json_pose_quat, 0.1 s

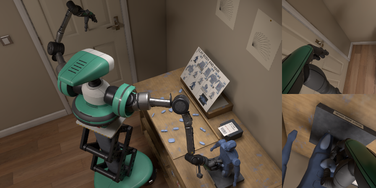R 68 -799 141, 56 -83 2, 3 0 -100, 13, tips 18 26 106, 18 65 108, 7 44 66, -10 42 58, -22 41 53. L 430 308 629, 0 0 -100, -100 0 0, 96, tips 15 12 123, 21 -106 124, 4 -106 125, -13 -107 122, -28 -104 102. Base. Camera -757 -822 1633, 56 37 -74, 47 -88 -9
{"right": {"position": [0.068, -0.799, 0.141], "rotation": [0.216, -0.199, 0.672, -0.679], "gripper": 0.013, "thumb": [0.018, 0.026, 0.106], "index": [0.018, 0.065, 0.108], "middle": [0.007, 0.044, 0.066], "ring": [-0.010, 0.042, 0.058], "little": [-0.022, 0.041, 0.053]}, "left": {"position": [0.430, 0.308, 0.629], "rotation": [0.001, 0.707, -0.707, 0.001], "gripper": 0.096, "thumb": [0.015, 0.012, 0.123], "index": [0.021, -0.106, 0.124], "middle": [0.004, -0.106, 0.125], "ring": [-0.013, -0.107, 0.122], "little": [-0.028, -0.104, 0.102]}, "base": [0.000, 0.000, 0.000]}

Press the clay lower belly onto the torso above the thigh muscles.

{"right": {"position": [0.071, -0.803, 0.141], "rotation": [0.217, -0.200, 0.671, -0.680], "gripper": 0.008, "thumb": [0.018, 0.029, 0.105], "index": [0.019, 0.060, 0.106], "middle": [0.007, 0.045, 0.065]}, "left": {"position": [0.431, 0.306, 0.629], "rotation": [0.000, 0.707, -0.707, 0.000]}}
